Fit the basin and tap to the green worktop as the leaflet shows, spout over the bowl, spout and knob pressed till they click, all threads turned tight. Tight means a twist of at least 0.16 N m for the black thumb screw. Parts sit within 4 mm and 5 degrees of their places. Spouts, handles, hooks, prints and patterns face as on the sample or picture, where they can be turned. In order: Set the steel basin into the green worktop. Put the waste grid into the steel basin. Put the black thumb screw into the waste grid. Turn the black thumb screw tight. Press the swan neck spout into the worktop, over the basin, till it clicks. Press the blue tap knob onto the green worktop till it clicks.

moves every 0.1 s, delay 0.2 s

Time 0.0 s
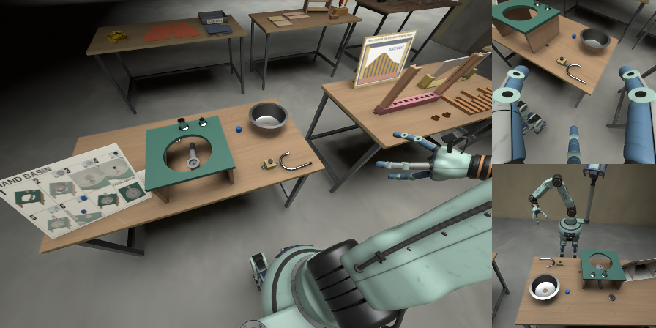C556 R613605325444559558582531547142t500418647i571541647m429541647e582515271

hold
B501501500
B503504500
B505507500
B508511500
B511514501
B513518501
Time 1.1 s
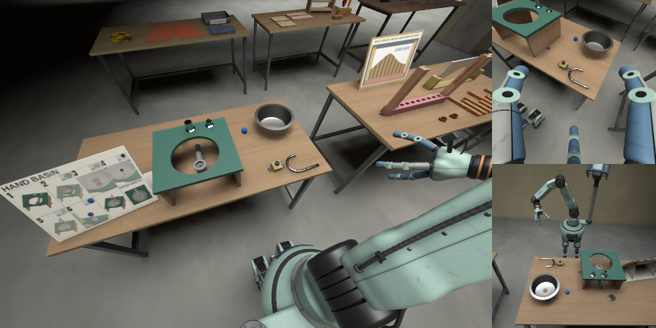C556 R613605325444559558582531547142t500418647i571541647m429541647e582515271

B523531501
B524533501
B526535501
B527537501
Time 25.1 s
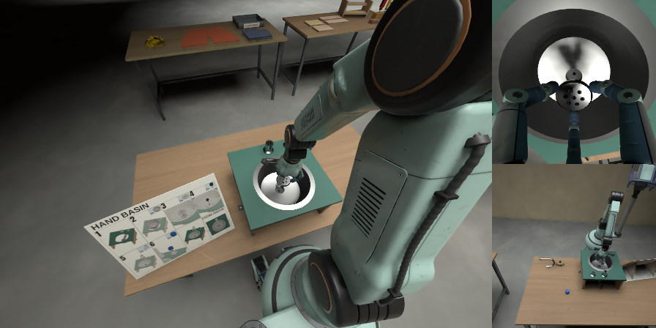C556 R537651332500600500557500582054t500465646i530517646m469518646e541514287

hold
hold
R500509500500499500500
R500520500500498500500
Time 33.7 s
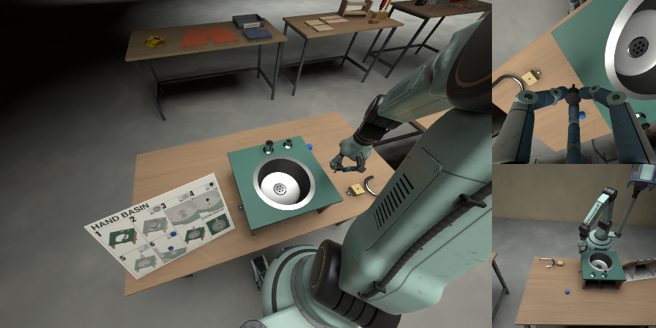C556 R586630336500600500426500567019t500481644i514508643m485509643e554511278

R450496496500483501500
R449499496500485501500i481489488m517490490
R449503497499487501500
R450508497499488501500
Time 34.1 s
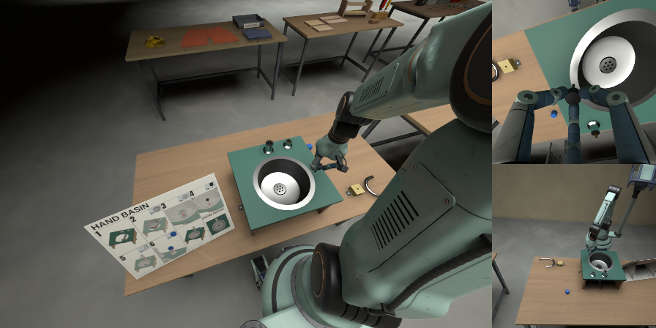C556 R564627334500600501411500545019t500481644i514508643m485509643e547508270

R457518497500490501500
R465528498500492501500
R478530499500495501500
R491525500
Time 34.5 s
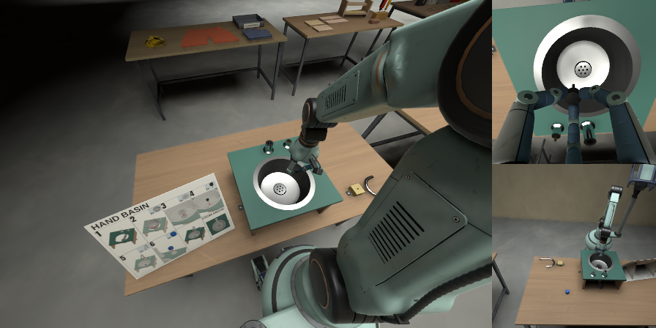C556 R543631333500600500404500528019t500481644i514509643m484509643e544508271

R498516500
hold
hold
hold
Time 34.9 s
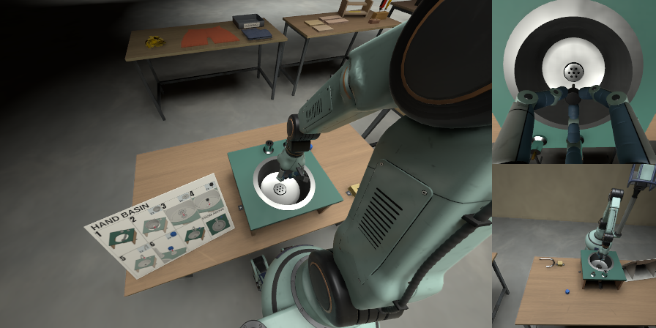C556 R537641332500600500403500524019t500481644i514509643m484509643e542511279

R501508500
R501515499
R500519499
R500520499
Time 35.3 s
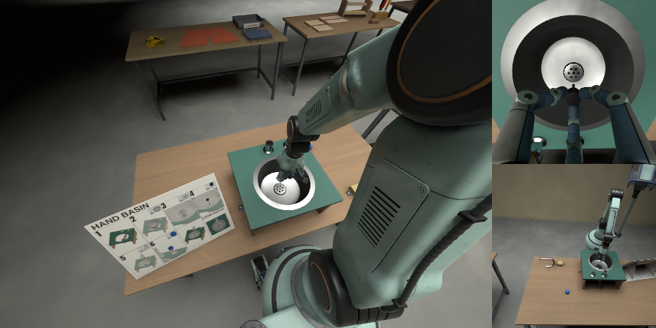C556 R537643333500600500403500524019t500481644i514509643m484509643e542511281

R500520499
R500520499
R500518499
R500515499
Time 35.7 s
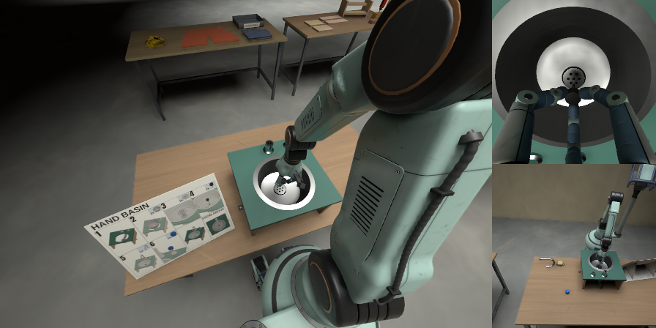C556 R537652332499600500403500524019t500481644i514509643m484509643e541515288

R500510500
R500506500
R500504501
R500504501
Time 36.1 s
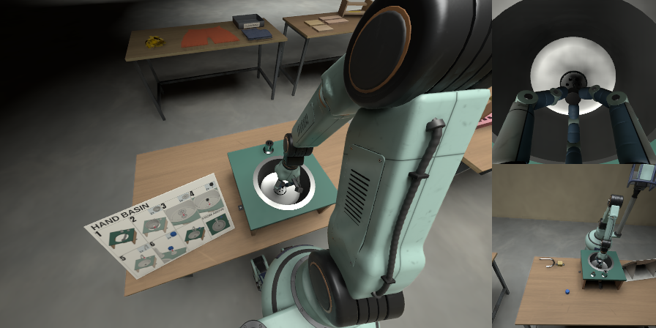C556 R537658332499600500403500524019t500481644i514509643m484509643e540518294

R500504501
R500504500t500516492i482488488m517491491
R500503499
hold
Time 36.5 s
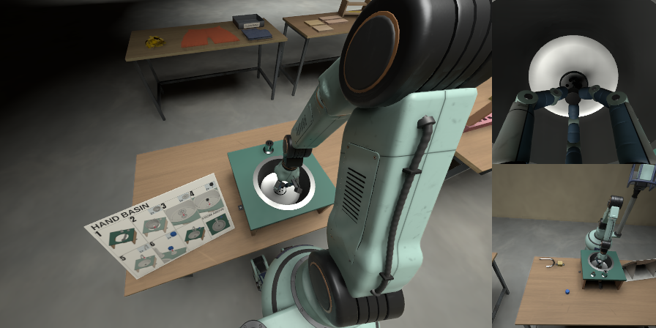C556 R537660332499600500403499524019t500481644i514509643m484509643e540519296

hold
hold
R500500500500477500500
R500500501500454500500
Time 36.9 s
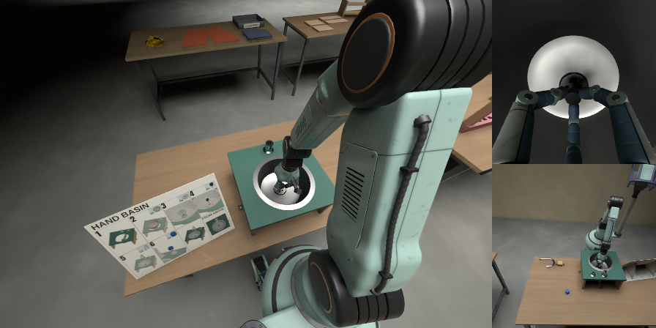C556 R537661332499600500403499524019t500482644i514509643m484509643e540520296

R500501501501446500500
R500501500501446501500
R500501500500446501500
R500501500500446500500
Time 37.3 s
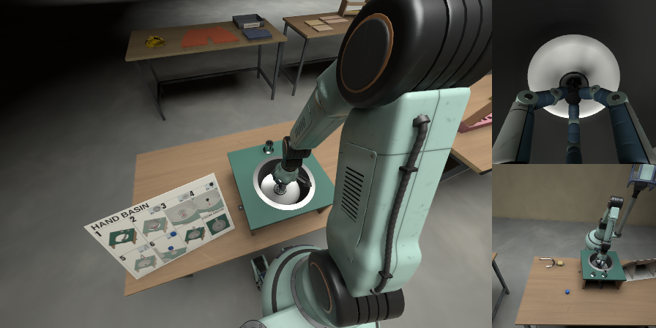C556 R537661332500600501408500461019t500482644i514509643m484509643e540520297

R499501500500446500500
R500501500500450500500
R500503501500469500500
R500505500500489500500
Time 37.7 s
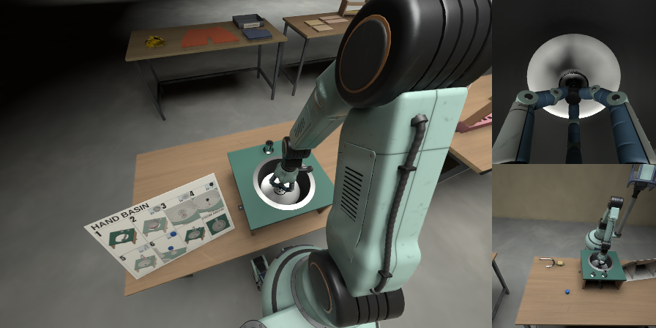C556 R537662332500600500465500406019t500482644i514509643m484509643e540520297

R500506500
R500507500
R500506500
R500505500500504500500
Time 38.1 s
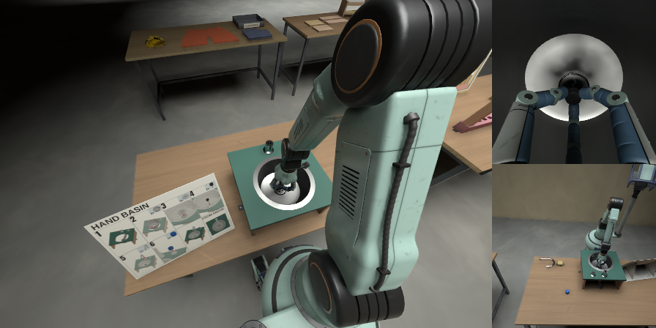C556 R537664332500600500483500401019t500482644i514509643m484509643e539521299

R501504501500523500500t500514492i482487487m518489489
R501503500500544500500
R500503500500554500500
R501503501500555499500
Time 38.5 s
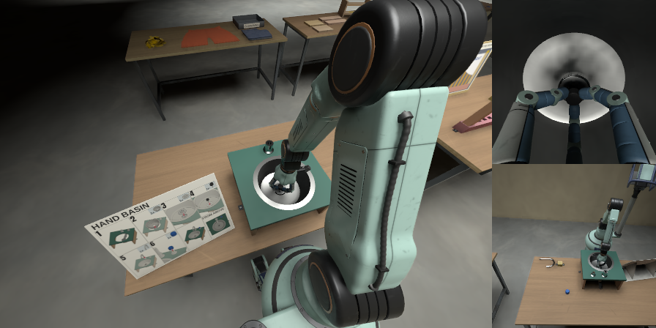C556 R537665333500600500460500408019t500482643i514509643m484510644e539522301

R501503501500557499500
R501503501500556500500
R501503501500556500500
R501503501499557499500
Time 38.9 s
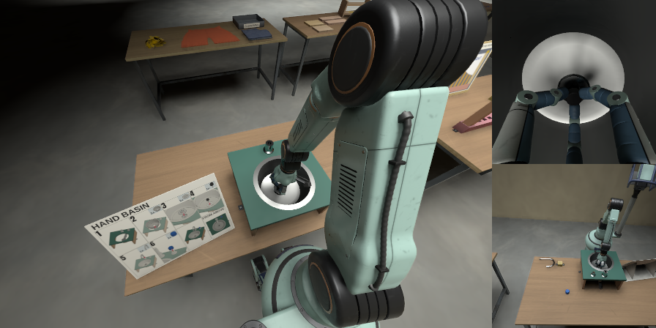C556 R537665333500600501406500467019t500482643i514509643m485510643e539522300

R501503501499557499500
R501503500500555500500
R502503500500556500500t500514493i480488487m516488490
R502503500500556499500
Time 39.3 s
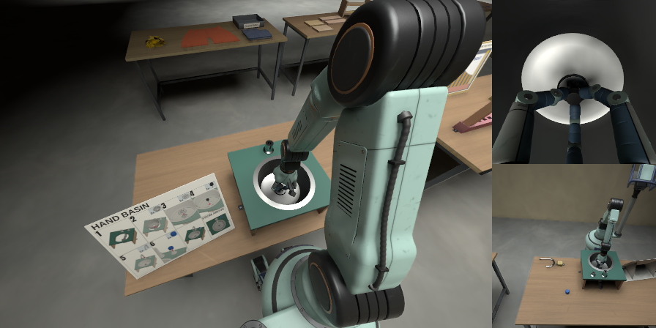C556 R537665333500600500412500548019t500482643i515508643m486510643e539522301

R501503500500556499500
R501503500500557500500
R502503500499556500500
R502503500499556499500m515488491
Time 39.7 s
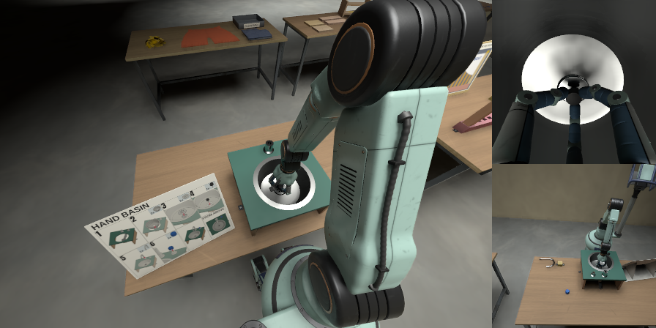C556 R537665333500600501476499597019t500482643i515508643m486510643e539522300

R501503500500556499500
R501503499500555500500i479490487
R501503499500556500500
R501503500500556499500
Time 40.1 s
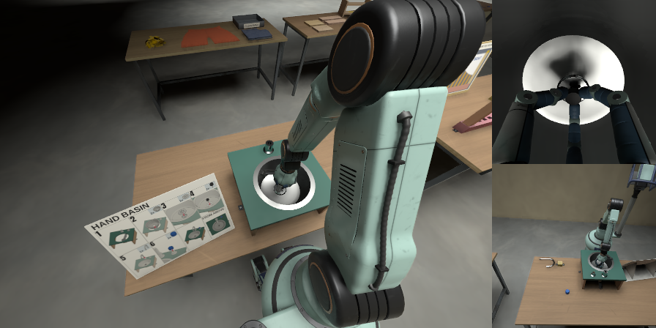C556 R537666333500600500557500582019t500482644i515508643m486509643e539522301

R501503500500557499500
R501503499500555499500
R501503499500557500500
R501503500500557500500
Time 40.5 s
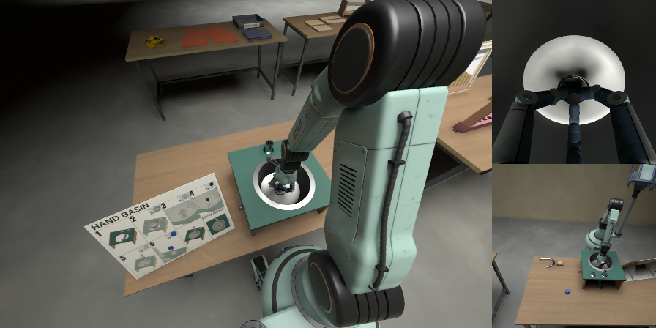C556 R537666333500600501599500514019t500482644i514508643m485509643e539522301

R501503500499556499500
R500503500499556499500
R500503500500556499500i481490489m516488490
R500503500500553499500
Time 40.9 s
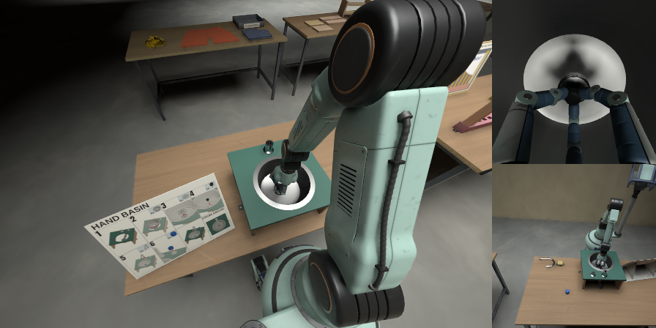C556 R537666333500600500577500436019t500482644i514508643m485509643e539522301

R500503500500533500500
hold
hold
Rt500511495i486491492m513491493
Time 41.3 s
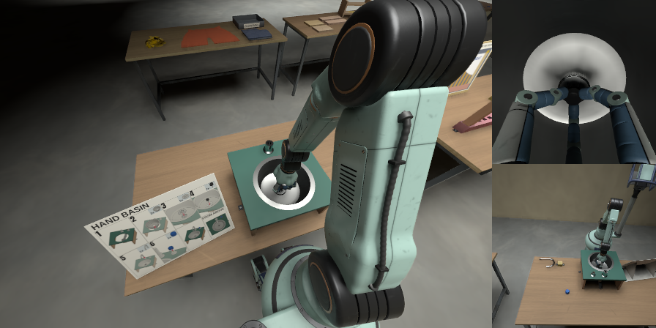C556 R537666333499600501527501404019t500482643i514509643m484509643e539522301

Rt500504499i495497498m505497498
Rt500499500i501500500m499500500
Rt500497500i503501500m498501500
Rt500495500i504502500m496502500
Rt500491502i508504502m493504502
Ri509505503m492505502
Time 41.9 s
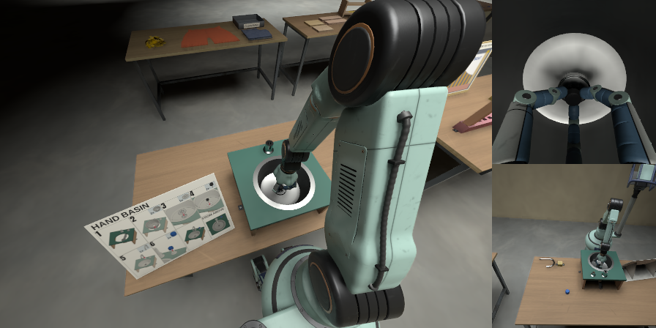C556 R537666332499600500527501404024t500479644i516510643m482510644e539523301

Rm494504502
R500500500500497500500t500497501
R500500500500477500500i502501501
R500500500500456500500
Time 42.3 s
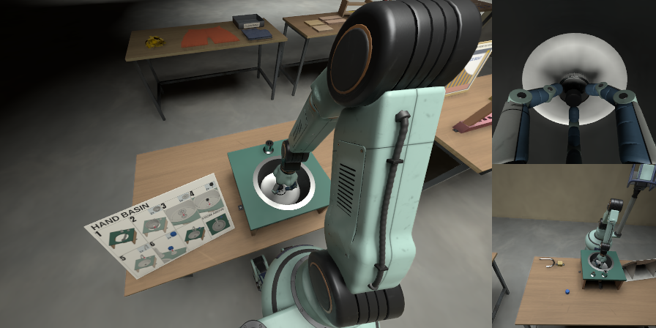C556 R537666332499600500527501404042t500471646i524515646m475515646e539523301

R500500500500448500500
R500500500500447500500i501500500
R500500500500445501500
R500500500500444501500
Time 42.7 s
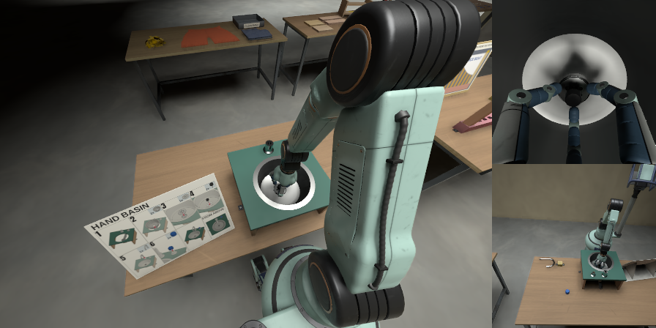C556 R537666332500600500579500439044t500470646i526515646m474515646e539523301

R501500500500444501500
R500499500500445501500
R500499500500446500500
R500500500500445500500
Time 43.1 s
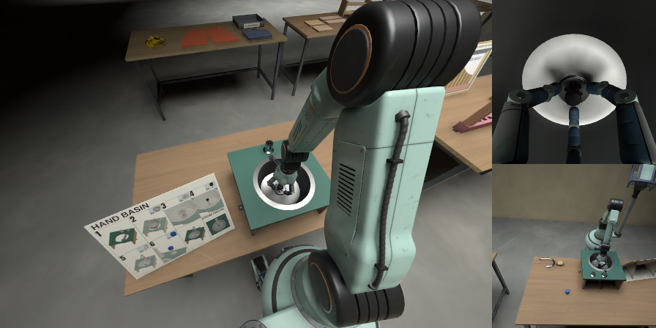C556 R537666332500600500598500518044t500470646i526515646m474515646e539523301

R500500500500446501500
R500500500500446501500
R500500500500445501500
R500500500500446500500
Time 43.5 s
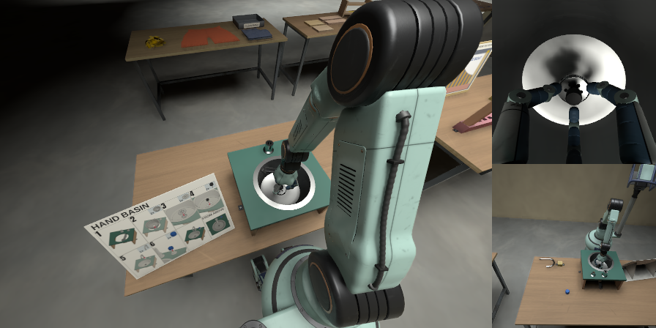C556 R537666332500600500553500585044t500470646i526515646m474515646e539523301

R500500500500445500500
R500500500500446501500
R500500500500446501500
R500500500500444500500
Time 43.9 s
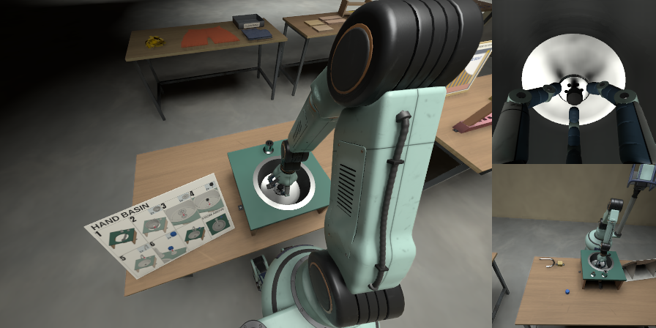C556 R537666332500600500473500596044t500470646i526515646m474515646e539523301

R500500500500445500500
R500500500500446501500
R500500500500446501500
R500499500500445500500
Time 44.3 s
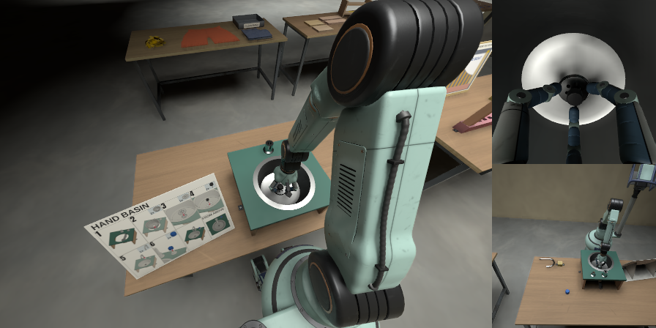C556 R537666333500600500411500545044t500470646i526515646m474515646e539523301

R500499500500446500500
R500500500500446501500
R500500500500445501500
R500500500500445500500
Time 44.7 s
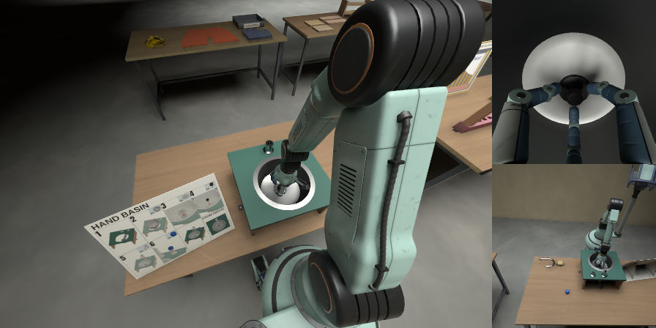C556 R537666333500600500406500465044t500470646i526515646m474515646e539523301

R500500500500445500500
R500500500500449501500
R500500500500469501500
hold
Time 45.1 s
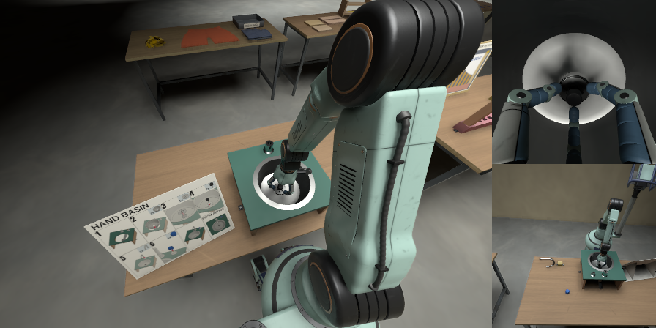C556 R537666333500600500463500407044t500470646i526515646m474515646e539523301

hold
R500500500500500500500
hold
Rt500504500i496498500m503498500
hold
Rt500504500i496498500
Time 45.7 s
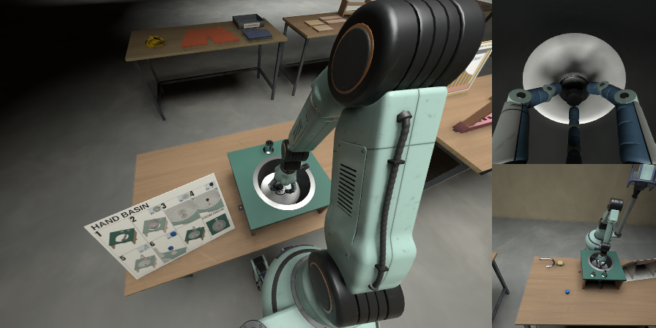C556 R537666333500600500481500402044t500470646i526515646m474515646e539523301

Rt500504500i496498500m503498500
Rt500504500i496498500m503498500
Rt500504500i496497500
Rt500504500i496497500m503498500
